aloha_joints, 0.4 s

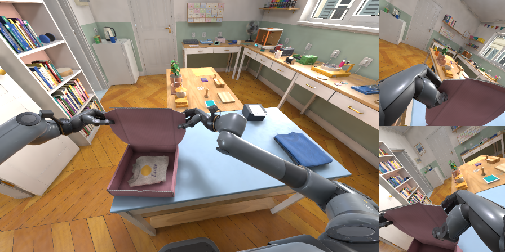R joints 18 53 -31 132 34 -40 102, 545 -40 221, 12 90 -41, 98 -16 -6, 43, tips 17 17 123, 26 77 125, 6 77 124, -15 77 121. L joints 17 79 -14 103 129 -36 22, 599 261 220, 2 -91 -41, -100 -2 0, 0, tips 17 -38 123, 24 -52 125, 6 -53 125, -13 -53 121. Torso joints 579. Base. Head -9 43. Camera 132 -12 579, 72 -11 -68, -15 -99 0
[0.293, 1.371, -0.253, 1.805, 2.260, -0.634, 0.385, 0.00, 0.017, -0.038, 0.123, 0.024, -0.052, 0.125, 0.006, -0.053, 0.125, -0.013, -0.053, 0.121, 0.312, 0.926, -0.550, 2.301, 0.585, -0.696, 1.785, 0.45, 0.017, 0.017, 0.123, 0.026, 0.077, 0.125, 0.006, 0.077, 0.124, -0.015, 0.077, 0.121, 0.579, 0.000, 0.000, 0.000, -0.150, 0.750]

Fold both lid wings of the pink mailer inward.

[0.294, 1.373, -0.255, 1.806, 2.258, -0.632, 0.389, 0.00, 0.019, -0.050, 0.119, 0.024, -0.047, 0.123, 0.006, -0.051, 0.125, -0.012, -0.048, 0.119, 0.315, 0.931, -0.545, 2.298, 0.595, -0.693, 1.782, 0.36, 0.017, 0.022, 0.123, 0.025, 0.071, 0.125, 0.006, 0.072, 0.124, -0.015, 0.072, 0.121, 0.579, 0.000, 0.000, 0.000, -0.152, 0.750]
